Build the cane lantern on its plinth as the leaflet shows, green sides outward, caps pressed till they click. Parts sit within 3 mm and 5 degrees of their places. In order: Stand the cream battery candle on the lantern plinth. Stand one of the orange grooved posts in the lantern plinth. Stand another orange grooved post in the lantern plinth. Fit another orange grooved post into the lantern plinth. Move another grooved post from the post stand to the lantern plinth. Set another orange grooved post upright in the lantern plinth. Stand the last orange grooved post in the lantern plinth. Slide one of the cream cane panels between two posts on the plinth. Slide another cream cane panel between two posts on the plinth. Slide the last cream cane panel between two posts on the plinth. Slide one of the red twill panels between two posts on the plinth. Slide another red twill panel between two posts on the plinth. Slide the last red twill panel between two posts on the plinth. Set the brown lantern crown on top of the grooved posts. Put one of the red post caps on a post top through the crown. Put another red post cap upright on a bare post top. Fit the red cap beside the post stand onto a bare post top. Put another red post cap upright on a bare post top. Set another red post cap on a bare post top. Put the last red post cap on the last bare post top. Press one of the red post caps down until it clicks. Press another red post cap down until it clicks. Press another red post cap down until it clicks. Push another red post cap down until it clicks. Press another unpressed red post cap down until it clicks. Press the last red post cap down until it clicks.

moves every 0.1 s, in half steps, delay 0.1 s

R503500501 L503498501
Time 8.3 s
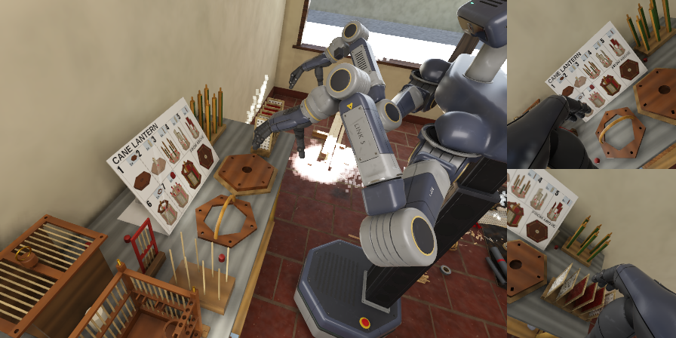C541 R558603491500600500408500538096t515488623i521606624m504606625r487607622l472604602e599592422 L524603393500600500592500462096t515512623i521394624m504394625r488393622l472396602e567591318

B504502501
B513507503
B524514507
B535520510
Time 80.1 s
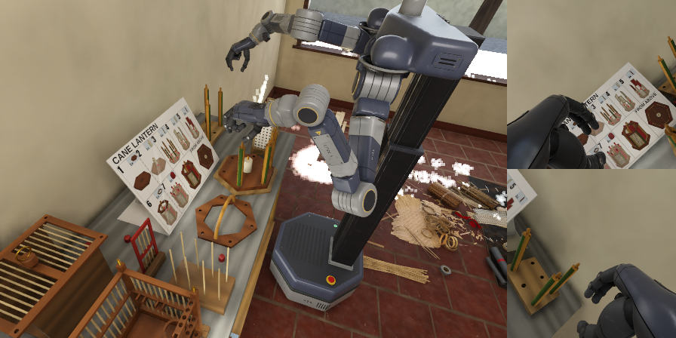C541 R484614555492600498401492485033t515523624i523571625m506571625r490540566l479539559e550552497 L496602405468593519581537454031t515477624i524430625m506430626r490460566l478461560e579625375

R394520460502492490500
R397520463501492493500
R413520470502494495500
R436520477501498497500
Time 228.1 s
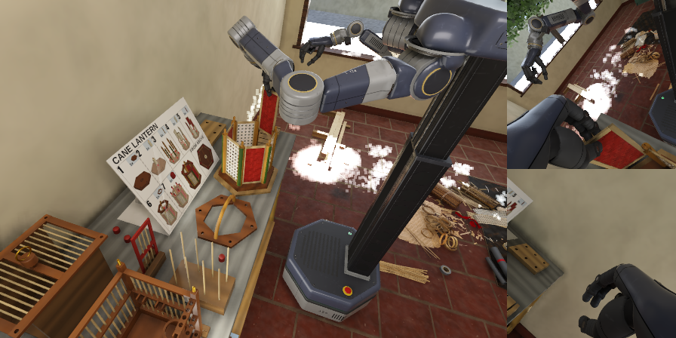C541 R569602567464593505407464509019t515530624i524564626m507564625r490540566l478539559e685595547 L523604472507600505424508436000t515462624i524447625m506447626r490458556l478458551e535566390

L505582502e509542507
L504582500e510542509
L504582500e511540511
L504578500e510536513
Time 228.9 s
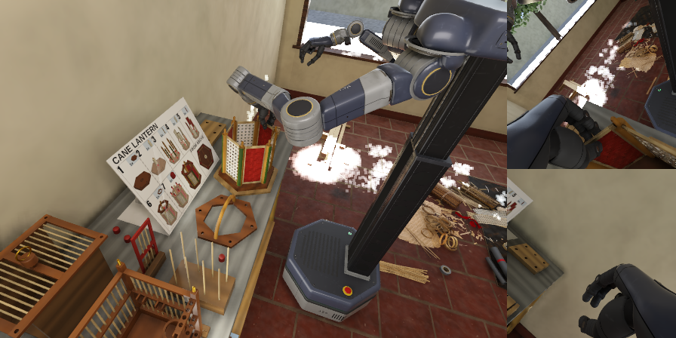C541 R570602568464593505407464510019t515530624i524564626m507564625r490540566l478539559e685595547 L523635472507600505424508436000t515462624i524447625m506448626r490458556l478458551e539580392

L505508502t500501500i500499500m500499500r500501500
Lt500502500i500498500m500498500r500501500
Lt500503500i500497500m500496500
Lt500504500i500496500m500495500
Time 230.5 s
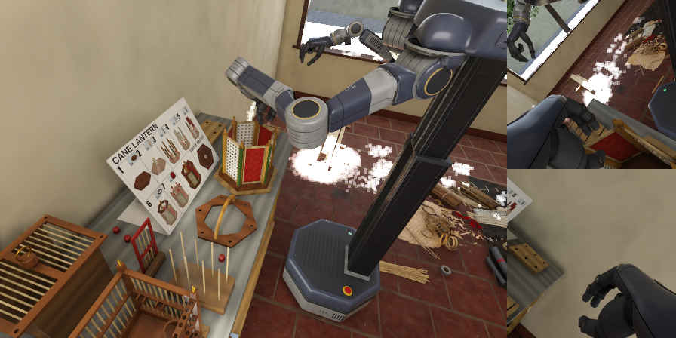C541 R569602568464593505407464509019t515530624i524564626m507564625r490540566l478539559e685595547 L518622460506600505437508423030t515475624i524431625m507430626r490460566l478461559e543574375

L466480415496438502500e550502422
L471490427496436502500e551506435
L474500435496436502500e551508446
L477508440496436502500e550510455
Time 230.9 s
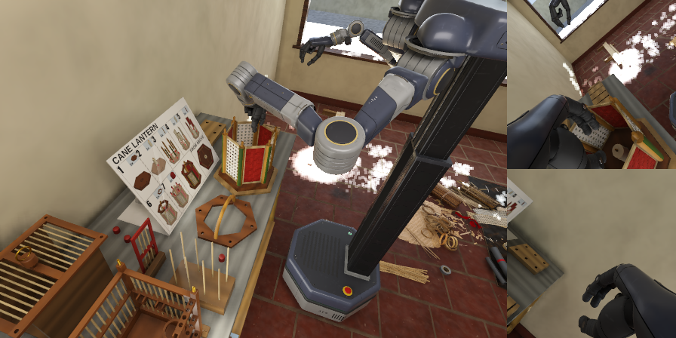C541 R570602567464593505407464509019t515530624i524564626m507564625r490540566l478539559e685595547 L510618441502600506480506402030t515476624i524431625m507430626r490460566l478461560e557575357

L478514442498436501500e547510463
L479520446497438499500
L482524447496438500500
L481530450496436500500
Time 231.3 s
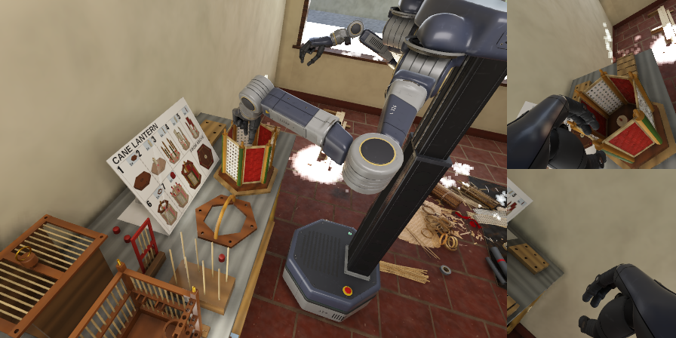C541 R570602567464593505407464509019t515530624i524564626m507564625r490540566l478539559e685595547 L504622428500600504527504404030t515476624i524431625m507430626r490460566l478461560e569576348

L481534450497436499500e531510487
L481540450497436499500
L479548446496436500500
L476558438497438499500
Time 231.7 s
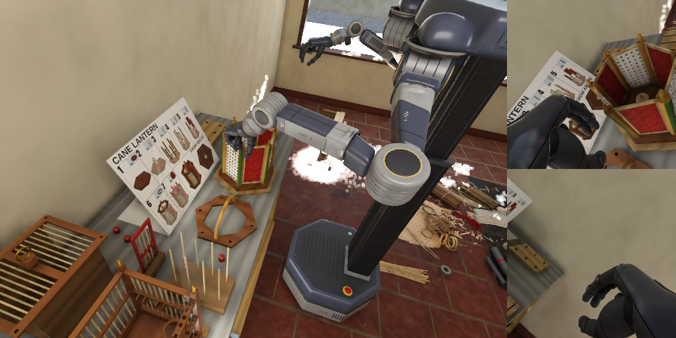C541 R570602567464593505407464509019t515530624i524564626m507564625r490540566l478539559e685595547 L499629418500600502565502424030t515476624i524431625m507430626r490460566l478461560e576577345

L472568429497440499500
L476570432497448499500
L479564441497460499500e497532519
L487552460497476499500e487520516
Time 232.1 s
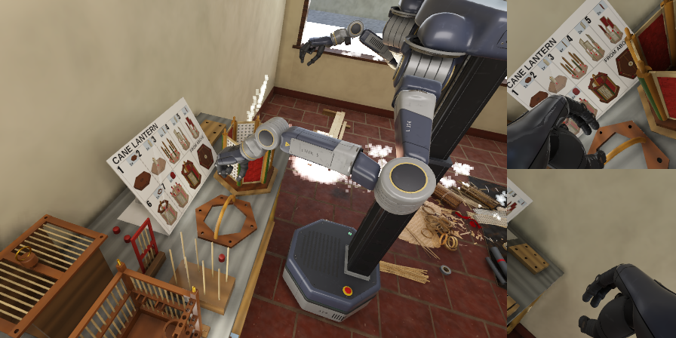C541 R570602567464593505407464509019t515530624i524564626m507564625r490540566l478539559e685595547 L492644401500600501593500462030t515476624i524431625m507430626r490460566l478461560e584587346

L497540482498488501500e483516516
L503524497
L505510502
hold
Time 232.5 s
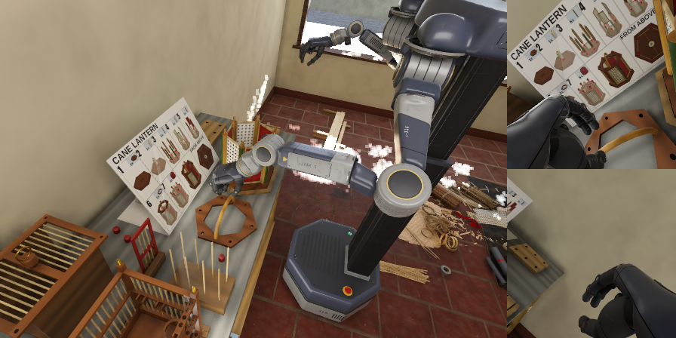C541 R569602567464593505407464509019t515530624i524564626m507564625r490540566l478539559e685595547 L490651397500600500596500471030t515476624i524431625m507430626r490460566l478461560e584589348

hold
L506522504
L506542504t500496500i500505500m500505499
L509552505t500495500m500506499
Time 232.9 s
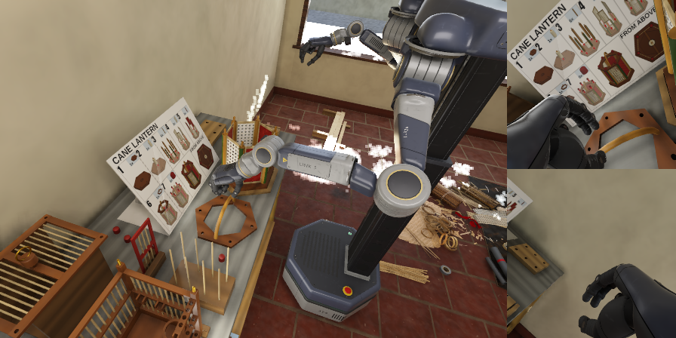C541 R570602567464593505407464509019t515530624i524564626m507564625r490540566l478539559e685595547 L490653397500600500596500470030t515476624i524431625m507430626r490460566l478461560e584590348

L508550503i500506500m500506500
L508540503t500496500i500506500m500505500
L508528503t500496500i500506500m500505500
L506514504i500506500m500505500
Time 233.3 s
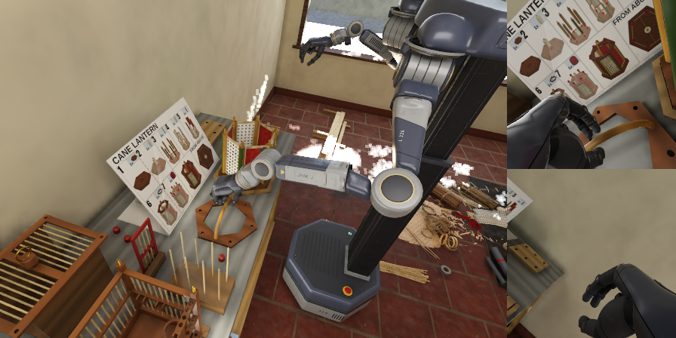C541 R570602567464593505407464509019t515530624i524564626m507564625r490540566l478539559e685595547 L490664397500600500596500470016t516470624i524439626m507438625r490460566l478461560e585595352

Lt499496500i500501500m500505500
Lt499496500m500505500
Lt500496500m500506500
Lt500498499i499503499m499502499
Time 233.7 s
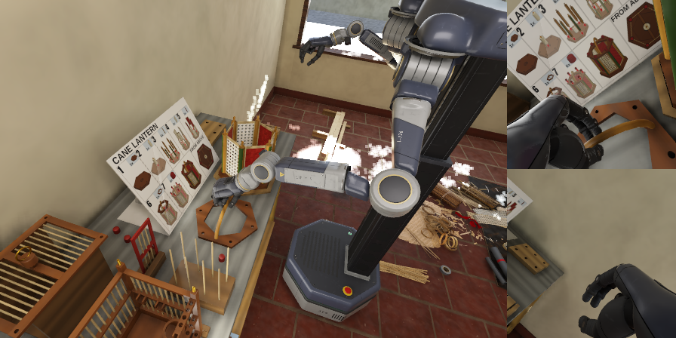C541 R570602567464593505407464509019t515530624i524564626m507564625r490540566l478539559e685595547 L490665397500600500596500470010t515467625i524441626m507442626r490460566l478461560e585596352

Lt501493497i499506498m499504497r500500498l501500499
Lt501488496i499508498m499506496r500500497l501500497
L508500503t501487496
L508496503r500500497l501500497
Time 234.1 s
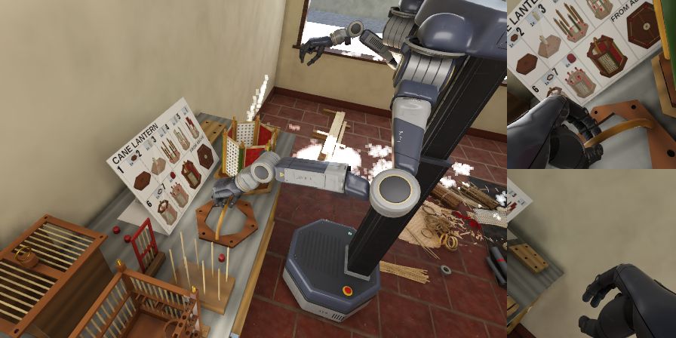C541 R569602567464593505407464509019t515530624i524564626m507564625r490540566l478539559e685595547 L490665397500600500596500470007t515465624i524443625m506444625r490460564l479461558e585596352

L508480503m500506497r500500497
L506458504500502500500l500500498e468472492
L506432504500508500500r500500497l500500498e464454481
L505408502499516498500
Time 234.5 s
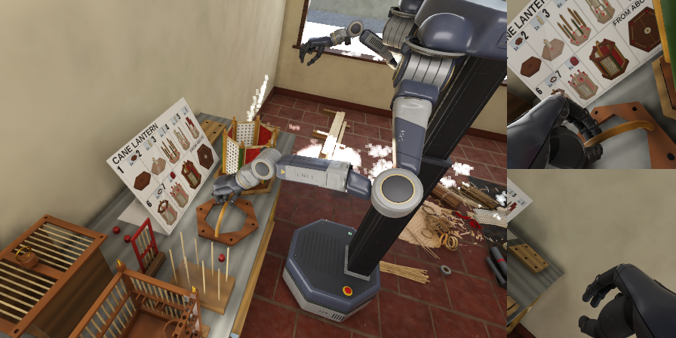C541 R569602567464593505407464509019t515530624i524564626m507564625r490540566l478539559e685595547 L490659397500600500595500469006t515465624i524443625m507444625r490460561l479460555e585591349

L505390502500526500500r500499497l500499498
L504378505500536500500
L504374505500546500500
L507374510500554500500t502488496r500499499l500499498
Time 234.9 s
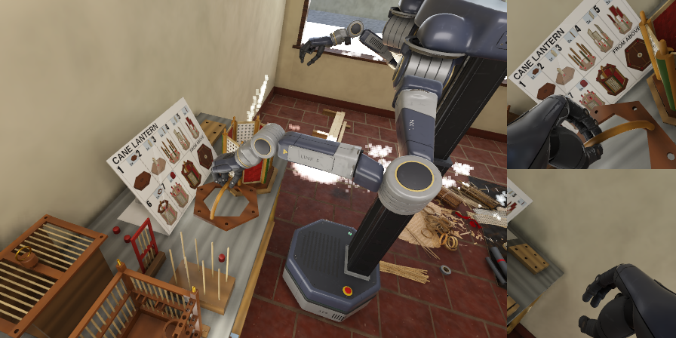C541 R570602567464593505407464509019t515530624i524564626m507564625r490540566l478539559e685595547 L490638397500600500588500453006t515465624i524444625m507444625r490459558l479460553e582580343

L510382524502560499500e447452507
L514394538502564499500e436460518
L520412557502564499500r499499499e429470528
L525432574502562499500
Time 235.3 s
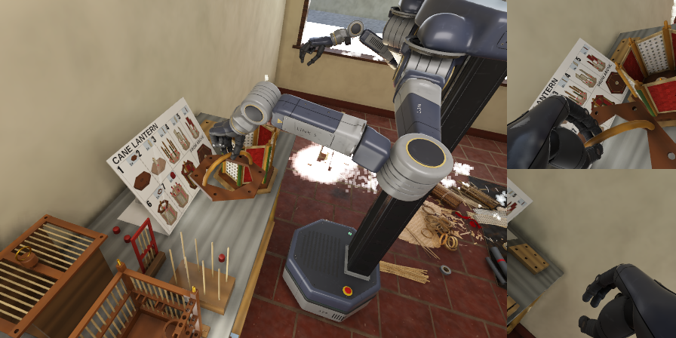C541 R570602567464593505407464509019t515530624i524564626m507564625r490540566l478539559e685595547 L492610402500600500555500417006t515465624i524443625m507444625r490458557l478459551e573565342

L529452588500562500500
L531468600500562500500e416492558
L534482611500560500500e417496566
L539494618500556500500e417504576
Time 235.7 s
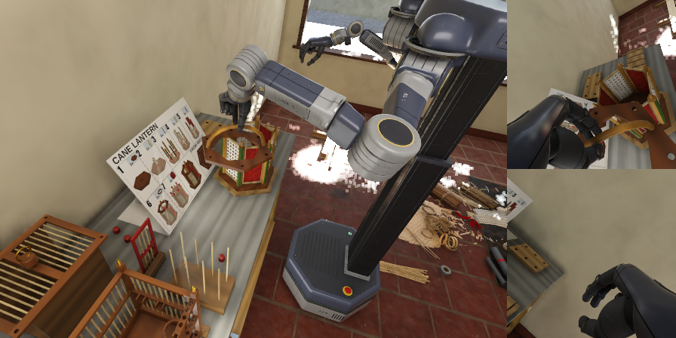C541 R569602567464593505407464509019t515530624i524564626m507564625r490540566l478539559e685595547 L498601422500600500511500401006t515465624i524443626m507444625r490458556l478459551e558562352

L540502620500548500500e425506580
L539504618500538500500e434506580
L536506604500528500500e447508575
L529510583500520500500e461508562
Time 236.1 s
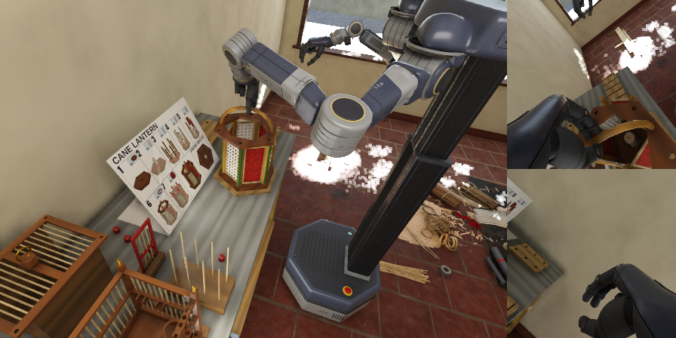C541 R569602568464593505407464509019t515530624i524564626m507564625r490540566l478539559e685595547 L504601445500600500479500402006t515465624i524443626m507444625r490458556l478459551e547562363

L520518552
L513524525503502501500
L508516508
L505504502500500500500i498507497r500499499
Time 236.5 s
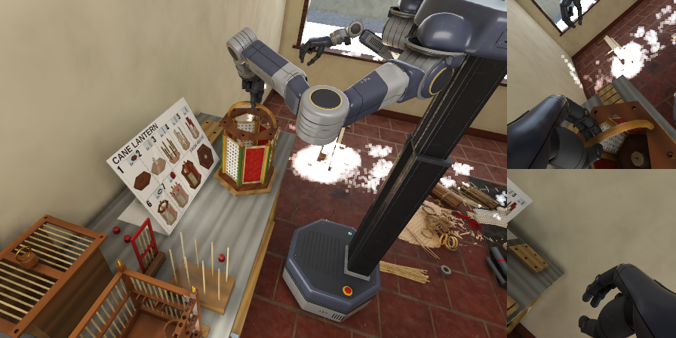C541 R569602568464593505407464509019t515530624i524564626m507564625r490540566l478539559e685595547 L508605457500600500470500405006t515465624i524443626m507444625r490458556l478459551e542564371

hold
hold
L502504504501502497500
L500508504500502496500
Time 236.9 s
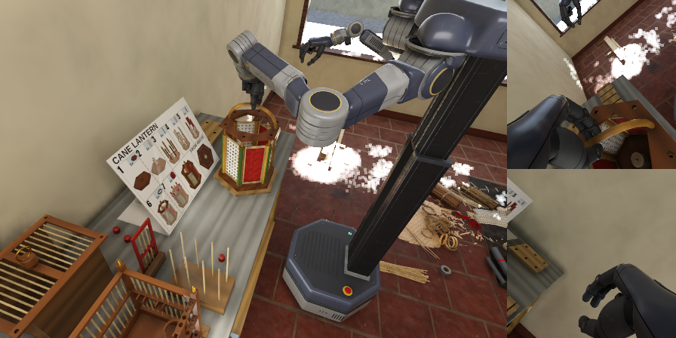C541 R570602567464593505407464509019t515530624i524564626m507564625r490540566l478539559e685595547 L508606457501600501470501405006t515465624i524444625m507444625r490457556l478459551e542564372

L502506504
hold
L504500500500500500500
hold
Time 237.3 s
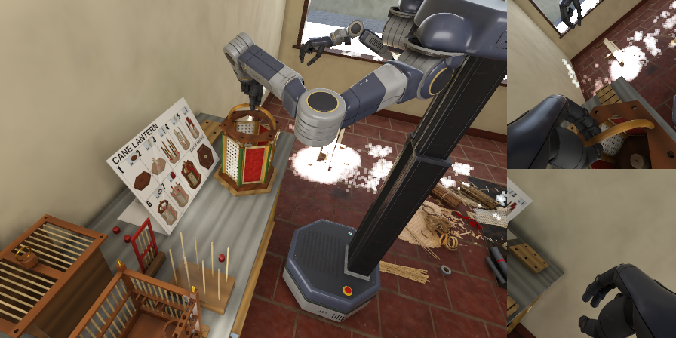C541 R569602567464593505407464509019t515530624i524564626m507564625r490540566l478539559e685595547 L508607458503600501469502405006t515465624i524443625m507444625r490457556l478459551e542565373

L503500503
L503500503500500500500
hold
hold
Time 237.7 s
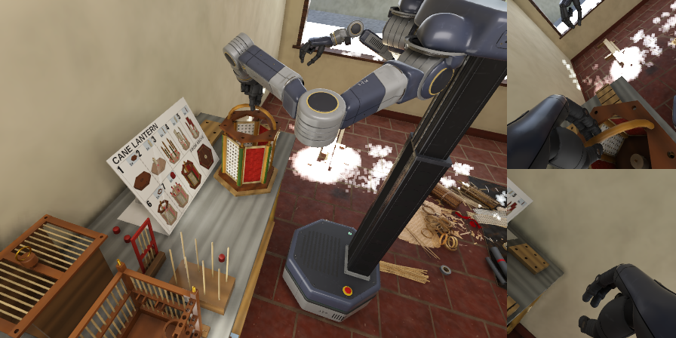C541 R569602567464593505407464509019t515530624i524564626m507564625r490540566l478539559e685595547 L508607458503600501469502405006t515465624i524443625m507444625r490457556l478459551e542565373

hold
L507500501
L507506501499502503500
L505512502
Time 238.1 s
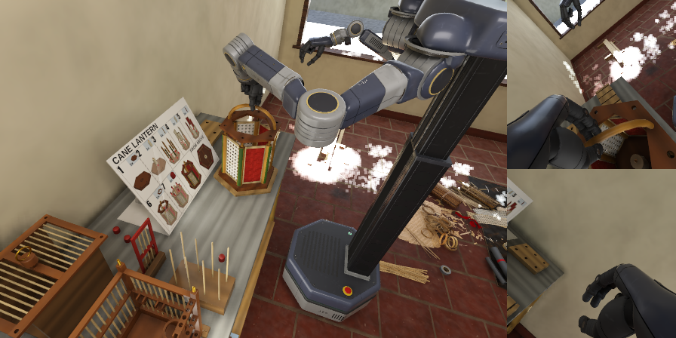C541 R570602567464593505407464509019t515530624i524564626m507564625r490540566l478539559e685595547 L508607458503600501469502405006t515465624i524443625m507444625r490457556l478459551e542565373

L505514502500500500500
L503514503
L503514501
L505514502
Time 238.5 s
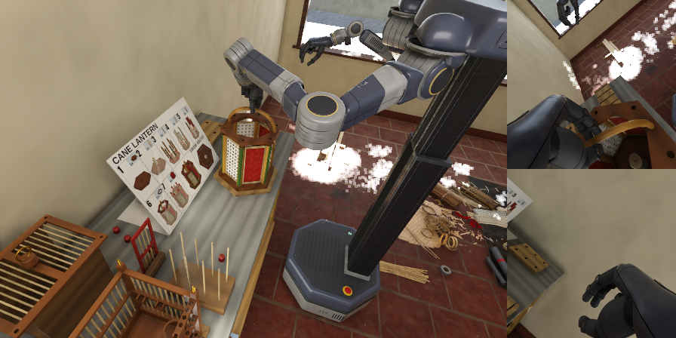C541 R569602567464593505407464509019t515530624i524564626m507564625r490540566l478539559e685595547 L508610458503600501468502405006t515465624i524443625m507444625r490457556l478459551e542567373

L505514502
L505512502
hold
L504502500
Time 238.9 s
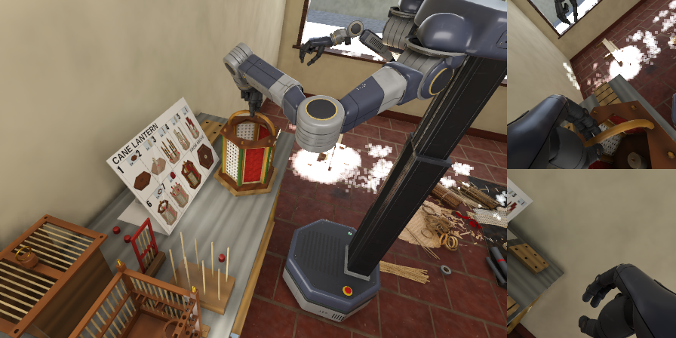C541 R570602567464593505407464509019t515530624i524564626m507564625r490540566l478539559e685595547 L508614458503600501468502405006t515465624i524443625m507444625r490457556l478459551e543569373

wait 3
L505502502t501492497i499505498m499504498
Lt500497499i500502499m500501499
L503502503t500501500i500499500m500499500
L503502503t500502500i500497500m500497500
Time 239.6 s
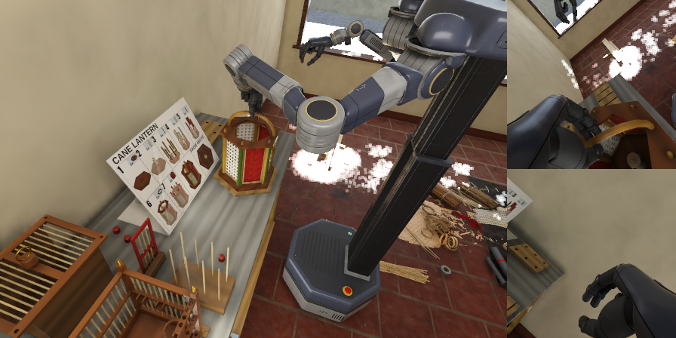C541 R570602567464593505407464509019t515530624i524564626m507564625r490540566l478539559e685595547 L508614458503600501468502405007t515466624i524443625m507444625r490457556l478459551e543569373

Lt500503500i500496500m500496500
Lt500504500i500496500m500496500
Lt500508500i500490500m500490500r500502504l500501504
Ll500501503
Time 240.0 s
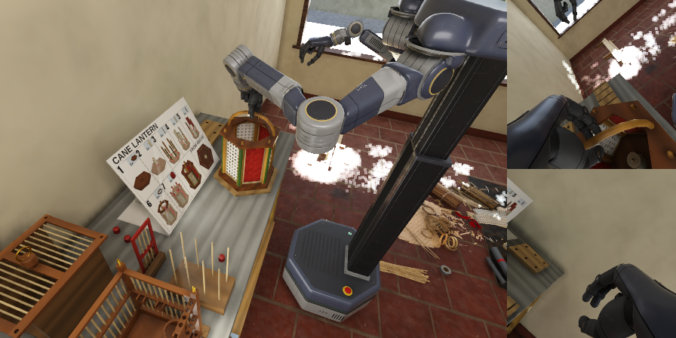C541 R570602567464593505407464509019t515530624i524564626m507564625r490540566l478539559e685595547 L508614458503600501468502405016t515470624i524439625m507439625r490457556l478459551e543569373

Lr500502507l501502505
Ll500501503
L505494502t500501501r500500504l500500503e496496506
L505476502r500500502l500500503e493486505
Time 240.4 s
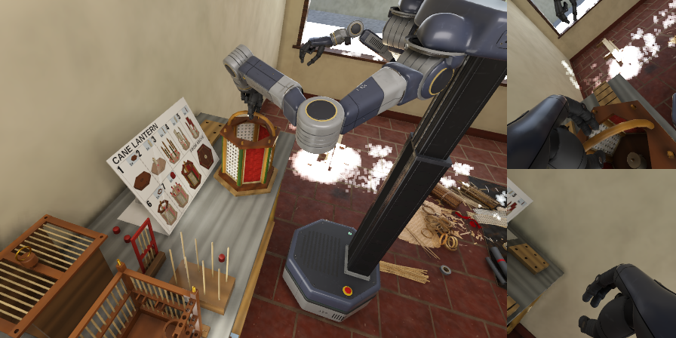C541 R570602567464593505407464509019t515530624i524564626m507564625r490540566l478539559e685595547 L508614458503600501468502405029t515475624i524431625m507431625r490460563l478461556e543569373

L504454500r500500502l501500502e492480506
L502436495501496502500r500500502e494476501
L500440478499492503500l501500501e502478488
L493486442500488504500e524506464
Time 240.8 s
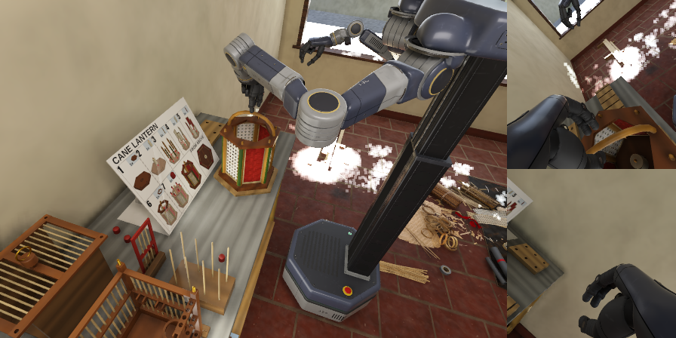C541 R570602568464593505407464509019t515530624i524564626m507564625r490540566l478539559e685595547 L508603456502600501470502405030t515476625i524431625m507431625r490460566l479461559e543562370

L488536411502482504500e546532444
L487562397502476506500e558544438
L487566397501472508500e562546446
L489568403499468509500e566548455
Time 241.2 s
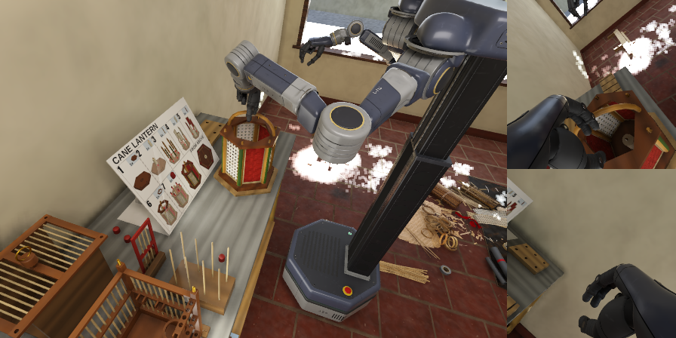C541 R569602567464593505407464509019t515530624i524564626m507564625r490540566l478539559e685595547 L505609440499600502482502402030t515476625i524431625m507431625r490459566l479461559e552567359

L488568405498462510500e567546463
L487568403497458512500e569542468
L487568403497456512500e568540476
L487568403497454512500e563540484
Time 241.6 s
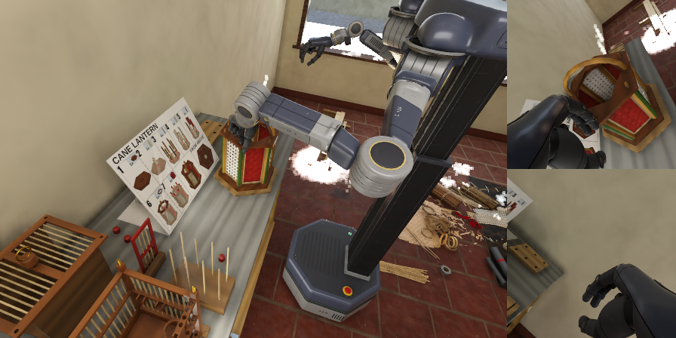C541 R570602568464593505407464509019t515530624i524564626m507564625r490540566l478539559e685595547 L501624418491600500510501401030t515476625i524431625m507431625r490459566l479461559e571576347

L487568403495454513500e556538494
L487568403494456511500e544536501
L488568405493458509500
L486568406493464509500
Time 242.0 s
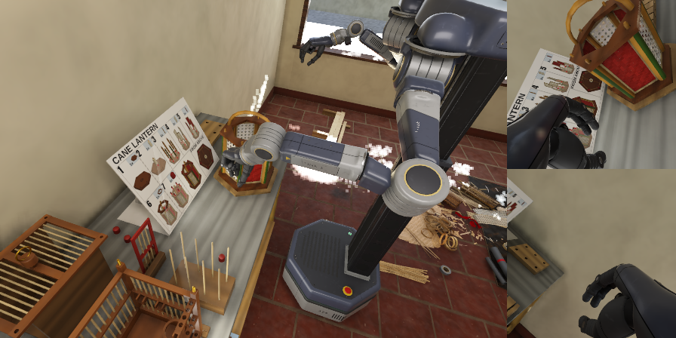C541 R570602567464593505407464509019t515530624i524564626m507564625r490540566l478539559e685595547 L497639396483598493543501410030t515476625i524431625m507431625r490459566l479461559e588584343

L486566406492470508500
L488566405493474505500e493526518
L488562410495478504500e480522519
L491556423495484504500e472520521
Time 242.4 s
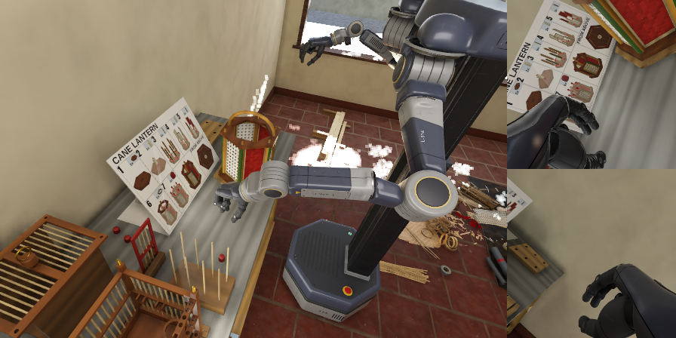C541 R570602567464593505407464509019t515530624i524564626m507564625r490540566l478539559e685595547 L492656371481597484565500424030t515476625i524431625m507431625r490459566l479461559e596592346

L495546443497490503500
L500536470499494503500
L502526490
L505514502
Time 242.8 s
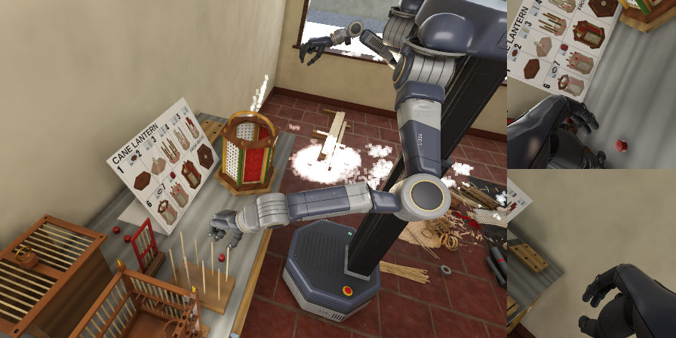C541 R570602567464593505407464509019t515530624i524564626m507564625r490540566l478539559e685595547 L491666360481596482571501429030t515476625i524431625m507431625r490459566l479461559e595595349

hold
hold
hold
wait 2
L503496501
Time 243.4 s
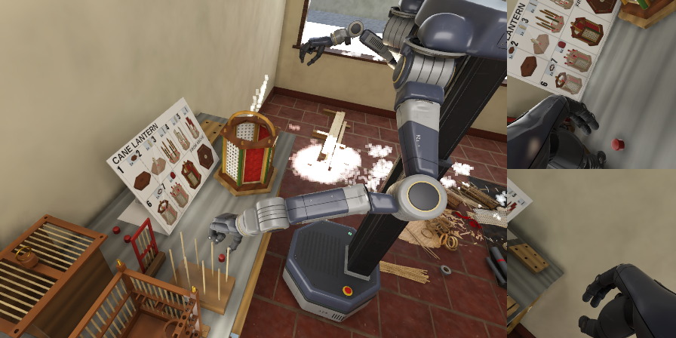C541 R570602567464593505407464509019t515530624i524564626m507564625r490540566l478539559e685595547 L491667360480596481570501429030t515476625i524431625m507431625r490459566l479461559e595596349

hold
hold
L508502503
L508520503
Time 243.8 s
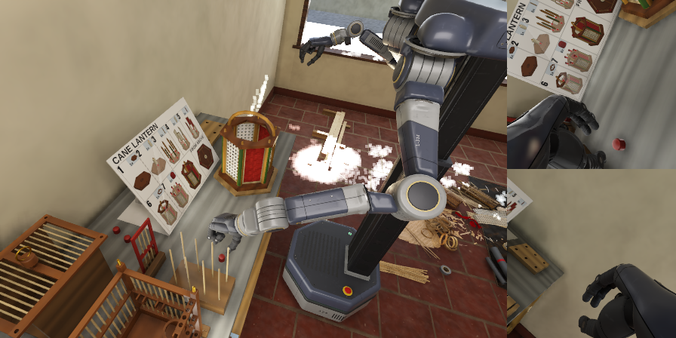C541 R570602567464593505407464509019t515530624i524564626m507564625r490540566l478539559e685595547 L490667360480596481570501429030t515476625i524431625m507431625r490459566l479461559e595596349

L507542501t500494500i500503501m500503501
L507552501m500504501
L508552503t500494499i500504500m500505500
L508540503t500495500i500507500m500506500e454510524
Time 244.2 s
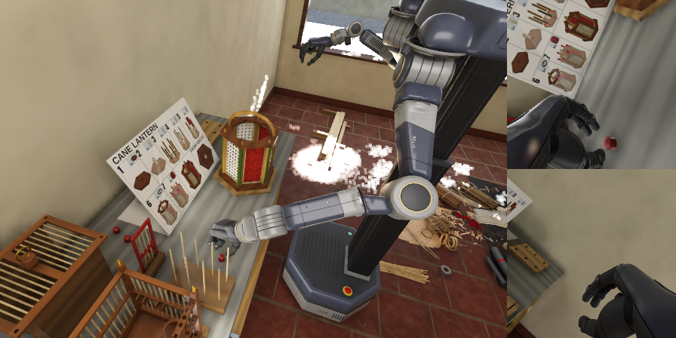C541 R570602567464593505407464509019t515530624i524564626m507564625r490540566l478539559e685595547 L490675360480596481570501429023t515472625i524433626m507433626r490459566l479461559e594599353

L508526503t500495500m500506500
L507510501i500506500m500506500
Lt500500499i500507499m500501499
Li500507500
